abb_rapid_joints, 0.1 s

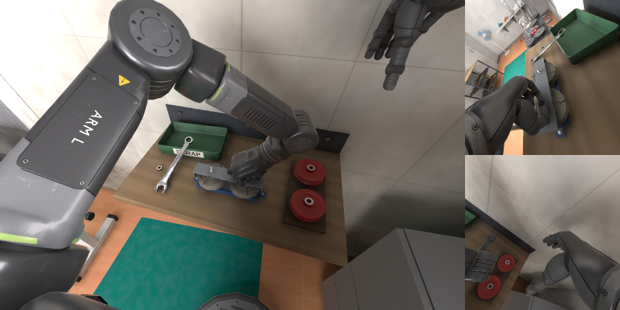R joints 116 36 -74 99 -99 100 -120, 473 -160 1264, 0 0 -100, 100 0 0, 96, tips 15 -12 123, 21 106 124, 4 106 125, -13 107 122, -28 104 102. L joints 112 -2 -130 87 114 -90 173, 422 54 941, 0 0 -100, 17 -98 0, 5, tips 18 -33 106, 18 -60 108, 6 -45 63, -10 -43 55, -22 -42 50. Torso joints 322. Base. Head 14 46. Camera 81 -3 1415, 66 18 -73, 24 -97 -2
T_ROB_R: MoveAbsJ [115.9,36.3,-74.0,99.0,-99.1,100.5,-120.1], vmax, fine, tool0;
T_ROB_R: g_MoveTo 96.0;
T_ROB_R: Set_thumb [14.9,-12.0,123.1];
T_ROB_R: Set_index [21.1,105.7,124.2];
T_ROB_R: Set_middle [3.9,106.3,125.3];
T_ROB_R: Set_ring [-12.5,106.7,121.6];
T_ROB_R: Set_little [-28.2,104.4,102.2];
T_ROB_L: MoveAbsJ [112.1,-1.7,-130.1,86.7,113.8,-89.5,172.8], vmax, fine, tool0;
T_ROB_L: g_MoveTo 4.6;
T_ROB_L: Set_thumb [17.8,-33.0,106.0];
T_ROB_L: Set_index [18.0,-60.3,108.1];
T_ROB_L: Set_middle [6.4,-44.8,63.0];
T_ROB_L: Set_ring [-10.1,-43.2,55.5];
T_ROB_L: Set_little [-21.8,-41.8,50.5];
Set_torso [321.7];
Set_base [0.0,0.0,0.0];
Set_head [14.0,45.9];

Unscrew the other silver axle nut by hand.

T_ROB_L: MoveAbsJ [112.4,-1.5,-130.0,87.3,113.1,-89.5,171.9], vmax, fine, tool0;
T_ROB_L: g_MoveTo 5.8;
T_ROB_L: Set_thumb [17.8,-32.0,106.0];
T_ROB_L: Set_index [18.0,-61.1,108.0];
T_ROB_L: Set_middle [6.4,-44.8,62.9];
T_ROB_L: Set_ring [-10.2,-43.5,55.3];
T_ROB_L: Set_little [-21.4,-41.8,50.5];
